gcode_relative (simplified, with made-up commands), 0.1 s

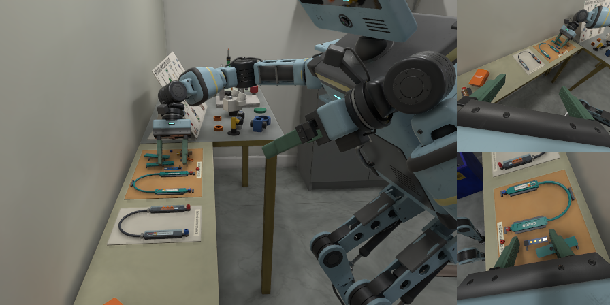R 614 -237 27, 13 58 -80, 98 -21 1, 61. L 463 265 269, 50 -64 -59, -83 -55 -10, 110. Base. Camera 704 786 504, -23 -88 -41, -97 25 -1

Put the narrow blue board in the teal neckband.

T1 G91 G1 X0.0 Y-0.1 Z-3.5
